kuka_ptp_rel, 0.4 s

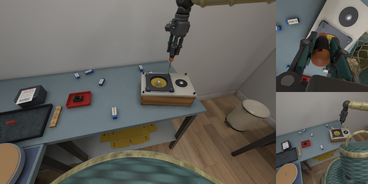R joints 136 35 53 97 -53 -81 121, 740 -160 288, 0 1 -100, -96 -28 0, 30. Torso joints 518. Base. Head 3 46. Camera 131 4 567, 69 4 -72, 6 -100 0

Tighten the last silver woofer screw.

PTP_REL {A1 -3.92, A2 2.02, A3 6.27, A4 -0.12, A5 -3.42, A6 -4.02, A7 -35.44}
GRIP(0.1)
